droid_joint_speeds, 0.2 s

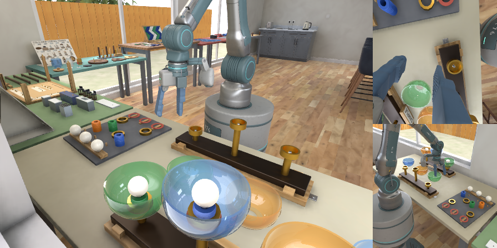R joints -21 11 123 1 45 -63, 418 149 175, 1 1 -100, -99 11 -1, 62. Torso joints 119. Base. Camera 737 805 484, -43 -79 -44, -88 47 1

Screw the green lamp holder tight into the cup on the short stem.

[0.53, 0.23, -0.18, 0.03, -0.07, -0.98, 0.31, 0.000, 0.000, 0.000, 0.00]
